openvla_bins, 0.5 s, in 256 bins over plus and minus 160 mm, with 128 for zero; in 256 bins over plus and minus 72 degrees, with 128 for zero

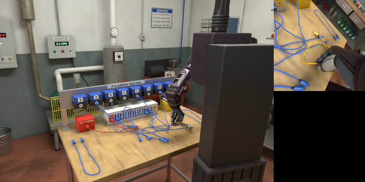R 210 188 1154, -27 95 13, 75 12 64, 0, tips 12 35 105, 18 41 105, 4 38 105, -11 38 102, -23 40 92. Base. Camera 1414, 0 -96 -28

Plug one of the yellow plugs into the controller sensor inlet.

107 161 136 131 129 125 0 128 128 128 128 128 128 128 128 128 128 128 128 128 128 128 128 128 128
